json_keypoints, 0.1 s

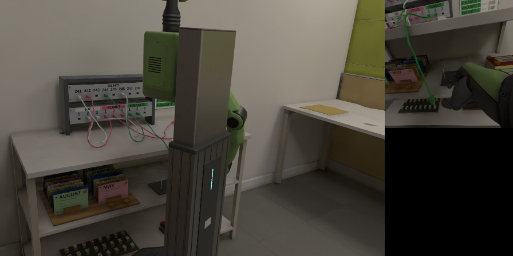R 132 -314 583, 45 50 -74, 79 -60 8, 17, tips 15 24 124, 15 70 125, 6 43 74, -10 41 66. Base. Camera -685 992 1352, 50 -81 -30, -84 -54 7
{"arm": {"points": [77.9, -373.8, 671.2, 117.3, -302.3, 581.3, 146.8, -324.8, 584.2], "thumb": [15.2, 24.3, 124.3], "index": [15.0, 69.8, 125.1], "middle": [6.1, 43.3, 74.0], "ring": [-9.9, 40.5, 65.9]}, "base": [0.0, 0.0, 0.000]}

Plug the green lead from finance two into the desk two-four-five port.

{"arm": {"points": [83.6, -366.0, 640.6, 127.6, -291.4, 555.4, 154.3, -317.5, 554.6], "thumb": [15.1, 24.2, 124.3], "index": [15.5, 68.8, 125.0], "middle": [6.2, 43.3, 73.9], "ring": [-9.9, 40.5, 66.0]}}
